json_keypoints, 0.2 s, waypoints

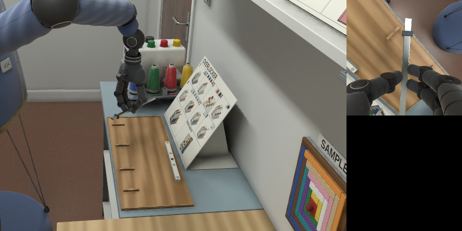R 639 -131 121, 0 0 -100, -83 55 0, 5, tips 0 -14 176, 15 14 178, -15 14 178. Base. Camera 786 -1751 905, 1 90 -45, 100 3 8
{"arm": {"points": [639.6, -130.7, 240.5, 649.6, -138.0, 120.5, 628.4, -123.9, 120.5], "thumb": [0.0, -13.7, 175.9], "index": [15.2, 14.1, 178.0], "middle": [-15.2, 14.2, 177.7]}, "base": [0.0, 0.0, 0.000]}

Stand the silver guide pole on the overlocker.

{"arm": {"points": [647.6, -120.8, 252.2, 654.2, -127.7, 132.2, 639.6, -114.0, 132.3], "thumb": [0.0, 13.7, 161.4], "index": [15.2, -9.9, 167.1], "middle": [-15.2, -7.7, 167.0]}}
